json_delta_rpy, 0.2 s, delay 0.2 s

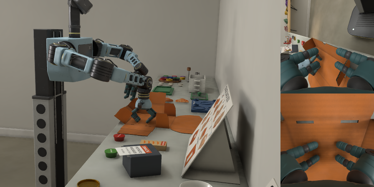R 460 -58 -2, 0 0 -100, -100 0 0, 37, tips 19 -27 111, 19 27 111, -19 27 111, -19 -27 111. L 332 79 98, -17 -74 -65, -20 67 -71, 36, tips 19 26 111, 19 -26 111, -19 -26 111, -19 26 110. Base. Camera 856 -1765 502, -23 95 -19, 97 24 2

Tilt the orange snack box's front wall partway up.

{"right": {"position": {"x": 0.4, "y": -0.1, "z": -0.2}, "grip": 0.38}, "left": {"position": {"x": 21.2, "y": 0.0, "z": -6.0}, "grip": 0.33, "ring": {"ring_x": 0.0, "ring_y": 1.5, "ring_z": 0.5}}}
